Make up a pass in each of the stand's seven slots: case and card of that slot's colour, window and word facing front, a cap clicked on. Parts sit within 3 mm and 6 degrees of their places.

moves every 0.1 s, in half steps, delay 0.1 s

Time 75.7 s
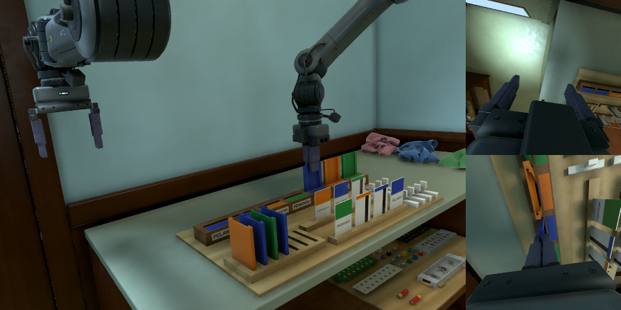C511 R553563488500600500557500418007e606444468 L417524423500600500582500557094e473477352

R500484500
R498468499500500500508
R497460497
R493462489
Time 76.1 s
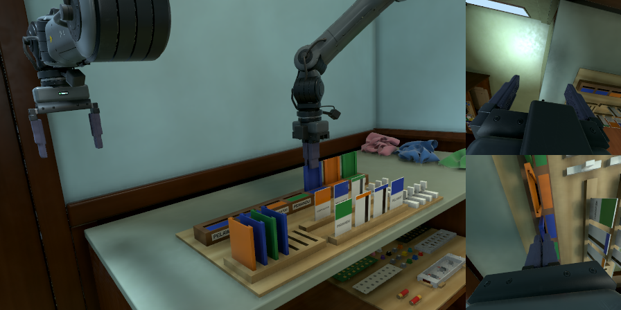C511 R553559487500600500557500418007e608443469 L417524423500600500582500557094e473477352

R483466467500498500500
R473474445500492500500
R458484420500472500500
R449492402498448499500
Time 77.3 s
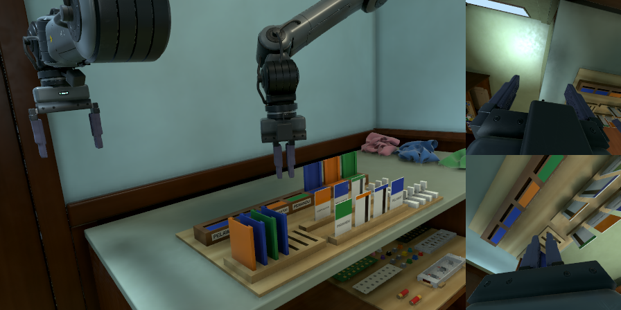C511 R525551434500600500600500502015e585448466 L417524423500600500582500557094e473477352

R446504399500436500500e403512460
R451508406500442500500
R463512429500460500500
R476518454498480499500
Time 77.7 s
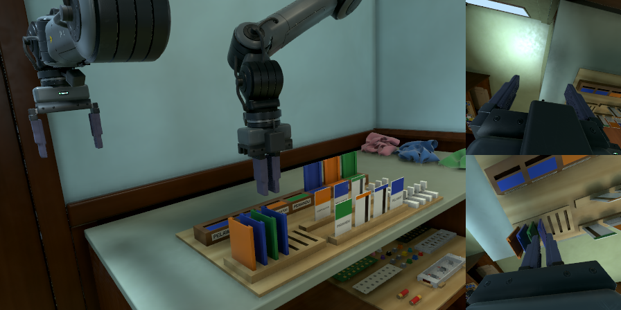C511 R514552412500600500587500549015e564452457 L417524423500600500582500557094e473477352

R490530478500492500500
R497542495
R501542498
R502536501
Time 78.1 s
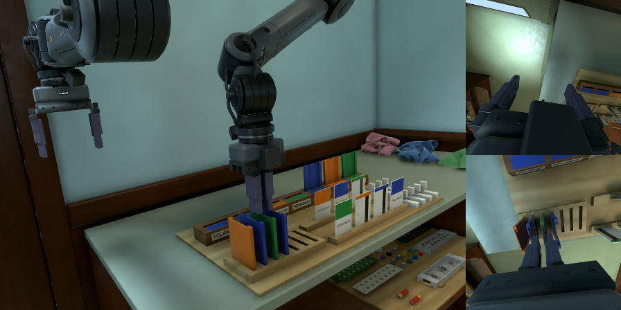C511 R510559405500600500582500558015e559455451 L417524423500600500582500557094e473477352

R500524500
R500514500
R500506500
hold
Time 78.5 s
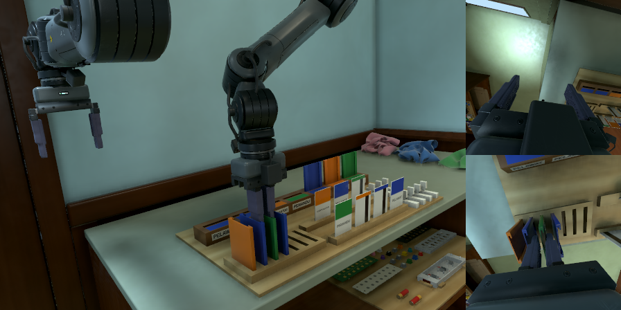C511 R510565405500600500582500557015e559457449 L417524423500600500582500557094e473477352

hold
hold
R500500500500500500485
hold
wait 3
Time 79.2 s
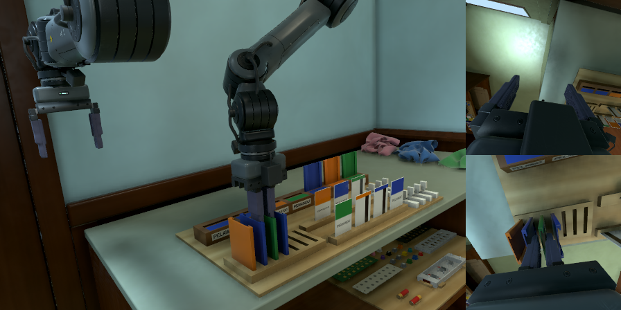C511 R510565405500600500582500557010e559457449 L417524423500600500582500557094e473477352

hold
R500498500
R500484500
R499470502
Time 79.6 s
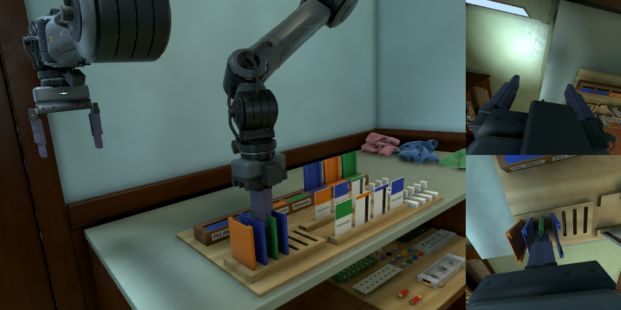C511 R511564405500600500582500557002e559457449 L417524423500600500582500557094e473477352

R497460503
R496458505500502500500
R489466517498508499500
R478474532498518499500
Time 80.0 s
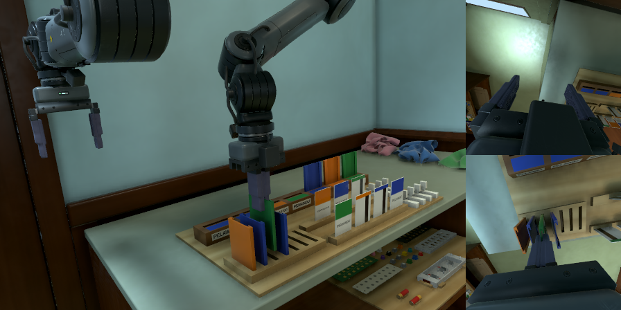C511 R510556406500600500583500556002e560454452 L417524423500600500582500557094e473477352

R471484546500528500500
R469492555500536500500
R481494565500540500500
R498492574500544500500
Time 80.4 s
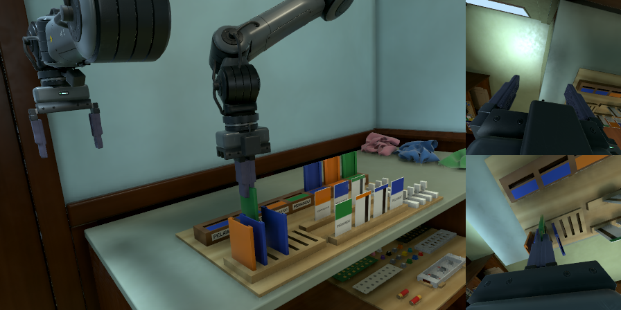C511 R504552417500600500593500535002e560452454 L417524423500600500582500557094e473477352

R523492588500552500500
R541492597500560500500
R554490601500564500500e573484538
R561490599500566500500
